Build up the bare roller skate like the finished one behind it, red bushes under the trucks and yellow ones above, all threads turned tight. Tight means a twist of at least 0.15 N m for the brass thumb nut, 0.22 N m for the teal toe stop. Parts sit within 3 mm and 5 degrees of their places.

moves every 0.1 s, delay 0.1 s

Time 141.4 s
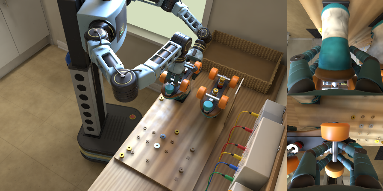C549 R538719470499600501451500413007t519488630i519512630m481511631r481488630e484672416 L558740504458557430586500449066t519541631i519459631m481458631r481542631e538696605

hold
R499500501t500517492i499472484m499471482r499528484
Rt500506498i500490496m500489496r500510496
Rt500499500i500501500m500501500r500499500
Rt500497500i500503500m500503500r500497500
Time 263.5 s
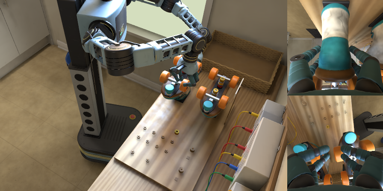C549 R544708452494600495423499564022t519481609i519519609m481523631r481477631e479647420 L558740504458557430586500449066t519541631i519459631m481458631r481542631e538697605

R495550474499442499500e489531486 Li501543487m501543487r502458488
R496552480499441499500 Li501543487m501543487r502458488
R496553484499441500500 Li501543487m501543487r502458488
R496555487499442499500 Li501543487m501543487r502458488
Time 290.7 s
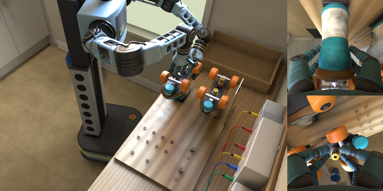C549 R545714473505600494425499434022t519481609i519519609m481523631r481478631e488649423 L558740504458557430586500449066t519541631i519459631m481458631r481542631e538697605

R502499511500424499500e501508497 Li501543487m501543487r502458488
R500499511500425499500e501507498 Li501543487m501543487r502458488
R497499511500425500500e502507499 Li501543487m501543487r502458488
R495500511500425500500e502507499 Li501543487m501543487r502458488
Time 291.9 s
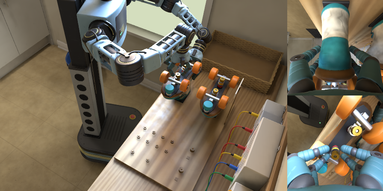C549 R541713480499600508597499523022t519481609i519519609m481523631r481478631e488657421 L558740504458557430586500449066t519541631i519459631m481458631r481542631e538697605

Li501543487m501543487r502458488
R499499501500496500500 Li501543487m501543487r502458488
Li501543487m501543487r502458488
Li501543487m501543487r502458488
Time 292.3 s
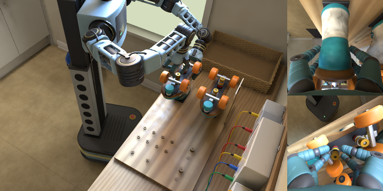C549 R539714480496600507584499555022t519481609i519519609m481523631r481478631e488657421 L558740504458557430586500449066t519541631i519459631m481458631r481542631e538697605

Rm500494500r500505500 Li501543487m501543487r502458488
Rm500496501r500504501 Li501543487m501543487r502458488
Li501543487m501543487r502458488
Rm500496501r500504501 Li501543487m501543487r502458488
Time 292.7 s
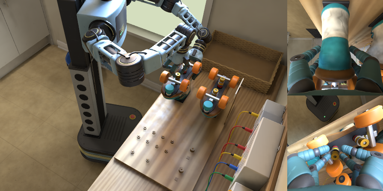C549 R539713480496600507584500554022t519481609i519519609m481519632r481481632e489657421 L558740504458557430586500449066t519541631i519459631m481458631r481542631e538697605

Rm500495500r500505500 Li501543487m501543487r502458488
Rm500495500r500505500 Li501543487m501543487r502458488
Rm500494499r500506499 Li501543487m501543487r502458488
Rm500493499r500506499 Li501543487m501543487r502458488
Li501543487m501543487r502458488
Li501543487m501543487r502458488
Li501543487m501543487r502458488
Rm500494498 Li501543487m501543487r502458488
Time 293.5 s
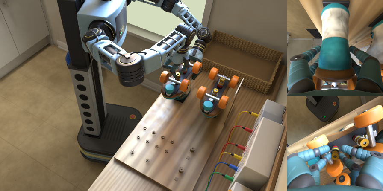C549 R539713480496600507584500554022t519481609i519519609m481516633r481483633e489657421 L558740504458557430586500449066t519541631i519459631m481458631r481542631e538697605

Li501543487m501543487r502458488
Li501543487m501543487r502458488
Li501543487m501543487r502458488
Li501543487m501543487r502458488
Li501543487m501543487r502458488
R498501500 Li501543487m501543487r502458488
Li501543487m501543487r502458488
Li501543487m501543487r502458488
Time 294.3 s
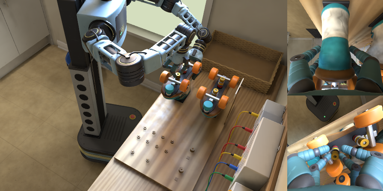C549 R539713480496600507584500554022t519481609i519519609m481516633r481483633e489657421 L558740504458557430586500449066t519541631i519459631m481458631r481542631e538697605

Li501543487m501543487r502458488
Li501543487m501543487r502458488
Li501543487m501543487r502458488
Li501543487m501543487r502458488
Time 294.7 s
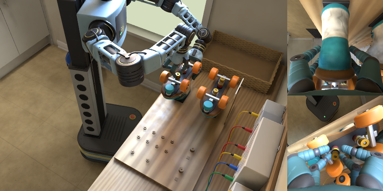C549 R539713480496600507584500554022t519481609i519519609m481516633r481483633e488657421 L558740504458557430586500449066t519541631i519459631m481458631r481542631e538697605

R501501501500513500500 Li501543487m501543487r502458488
R504501502500536500500 Li501543487m501543487r502458488
R507501502500559500500 Li501543487m501543487r502458488
R509500502500571500500e500494502 Li501543487m501543487r502458488
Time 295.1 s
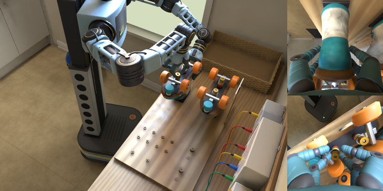C549 R540714480497600508591500542022t519481609i519519609m481516633r481483633e488657421 L558740504458557430586500449066t519541631i519459631m481458631r481542631e538697605

R510500500500575500500e500492502 Li501543487m501543487r502458488
R510500498500575500500e499490502 Li501543487m501543487r502458488
R509500495500576500500 Li501543487m501543487r502458488
R508500493500576499500 Li501543487m501543487r502458488
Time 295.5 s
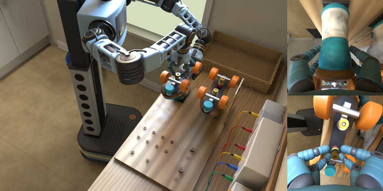C549 R543714480503600507592500461022t519481609i519519609m481516633r481483633e488655421 L558740504458557430586500449066t519541631i519459631m481458631r481542631e538697605

R505500491500576499500 Li501543487m501543487r502458488
R503500490500575499500e499492502 Li501543487m501543487r502458488
R501500490500575499500e500492503 Li501543487m501543487r502458488
R499500490500575500500e501491504 Li501543487m501543487r502458488
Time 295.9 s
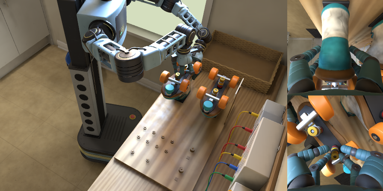C549 R546714477508600502528500404022t519481609i519519609m481516633r481483633e488653422 L558740504458557430586500449066t519541631i519459631m481458631r481542631e538697605

R496500490500576500500e501492504 Li501543487m501543487r502457488
R494500491500576500500e501492504 Li501543487m501543487r502457488
R492500492499576500500e501492504 Li501543487m501543487r502458488
R490500494499575500500e501493504 Li501543487m501543487r502458488
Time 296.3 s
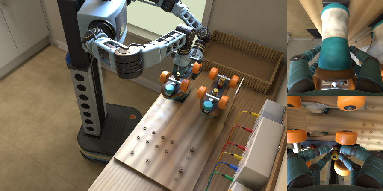C549 R545714474507600496443500418022t519481609i519519609m481516633r481483633e487650423 L558740504458557430586500449066t519541631i519459631m481458631r481542631e538697605

R489500496499575500500e501493504 Li501543487m501543487r502458488
R488500498500575500500e501493504 Li501543487m501543487r502457488
R488500500500576500500e501493504 Li501543487m501543487r502457488
R488500503500576500500e501493504 Li501543487m501543487r502458488
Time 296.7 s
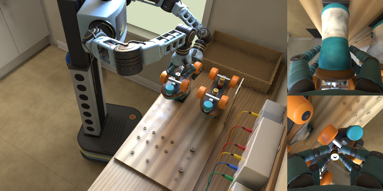C549 R542714472501600492400500491022t519481609i519519609m481516633r481483633e487647424 L558740504458557430586500449066t519541631i519459631m481458631r481542631e538697605

R489500505500576501500e501494504 Li501543487m501543487r502458488
R491500507500575501500e501493505 Li501543487m501543487r502457488
R493500509500575501500e501492505 Li501543487m501543487r502458488
R494500510500575500500 Li501543487m501543487r502458488
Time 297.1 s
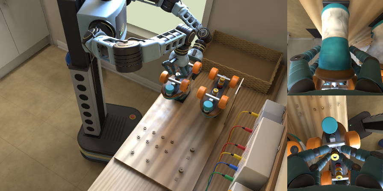C549 R538714473494600495430500571022t519481609i519519609m481516633r481483633e487645424 L558740504458557430586500449066t519541631i519459631m481458631r481542631e538697605

R497499511500576500500 Li501543487m501543487r502458488
R499500511500576500500 Li501543487m501543487r502457488
R500500510500563501500 Li501543487m501543487r502457488
R500500506500539500500 Li501543487m501543487r502458488
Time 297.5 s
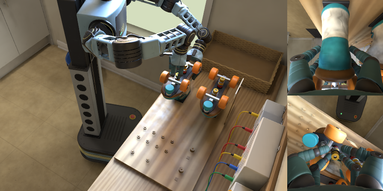C549 R537714477492600501511500599022t519481609i519519609m481516633r481484633e486642426 L558740504458557430586500449066t519541631i519459631m481458631r481542631e538697605

Li501543487m501543487r502458488
Li501543487m501543487r502458488
Li501543487m501543487r502458488
Li501543487m501543487r502458488
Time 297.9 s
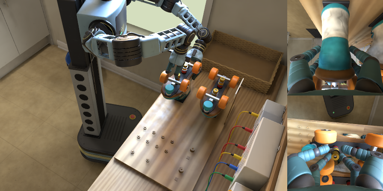C549 R538714478493600504543500590022t519481609i519519609m481516633r481484633e486641426 L558740504458557430586500449066t519541631i519459631m481458631r481542631e538697605

Rm500505500r500495500 Li501543487m501543487r502458488
Li501543487m501543487r502458488
Li501543487m501543487r502458488
Rm500504499r500496499 Li501543487m501543487r502458488
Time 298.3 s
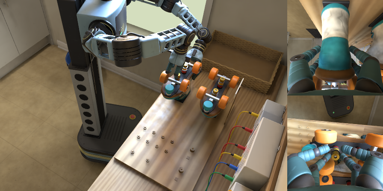C549 R538714478493600504543500590022t519481609i519519609m481520633r481480633e486641426 L558740504458557430586500449066t519541631i519459631m481458631r481542631e538697605

Rm500501499r500496499 Li501543487m501543487r502458488
Rr500497500 Li501543487m501543487r502458488
Rr500500499 Li501543487m501543487r502458488
Rm500501499 Li501543487m501543487r502458488
Li501543487m501543487r502458488
Li501543487m501543487r502458488
Li501543487m501543487r502458488
